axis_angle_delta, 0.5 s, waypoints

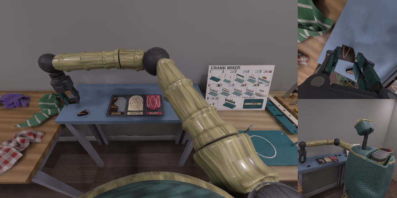R 753 266 67, 1 0 -100, -1 -100 0, 46. Head -16 44. Camera 130 -22 569, 69 -20 -69, -28 -96 0

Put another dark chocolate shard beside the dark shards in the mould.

position: -4.8 -12.9 0.1; rotation: 0.00 0.01 1.00 34.8; gripper: 4.3
head: 0.5 0.0
